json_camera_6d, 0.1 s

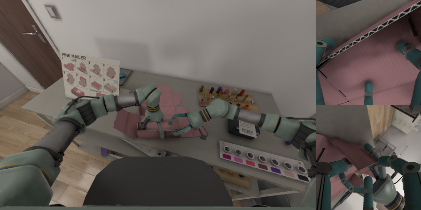R 79 121 609, -85 44 29, -49 -48 -72, 45, tips 0 -32 147, 26 15 146, -26 15 146. L -11 126 680, 7 73 68, -100 4 6, 118, tips 0 65 147, 66 -34 144, -53 -30 147. Base. Head 0 49. Camera 616, 0 -66 -75
{"right": {"position": [0.079, 0.121, 0.609], "rotation": [0.175, 0.759, -0.627, -0.495, -0.483, -0.723], "gripper": 0.045, "thumb": [0.000, -0.032, 0.147], "index": [0.026, 0.015, 0.146], "middle": [-0.026, 0.015, 0.146]}, "left": {"position": [-0.011, 0.126, 0.680], "rotation": [-0.016, 0.684, -0.730, -0.997, 0.039, 0.059], "gripper": 0.118, "thumb": [0.000, 0.065, 0.147], "index": [0.066, -0.034, 0.144], "middle": [-0.053, -0.030, 0.147]}, "base": [0.000, 0.000, 0.000], "head": [0.003, 0.851]}

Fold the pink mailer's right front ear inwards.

{"right": {"position": [0.078, 0.123, 0.610], "rotation": [0.176, 0.743, -0.646, -0.494, -0.501, -0.711], "gripper": 0.044, "thumb": [0.000, -0.030, 0.147], "index": [0.026, 0.015, 0.146], "middle": [-0.026, 0.015, 0.146]}, "left": {"position": [-0.013, 0.137, 0.691], "rotation": [-0.002, 0.670, -0.743, -0.998, 0.050, 0.048], "gripper": 0.120, "thumb": [0.000, 0.069, 0.147], "index": [0.057, -0.033, 0.147], "middle": [-0.058, -0.033, 0.147]}, "base": [0.000, 0.000, 0.000], "head": [0.004, 0.851]}
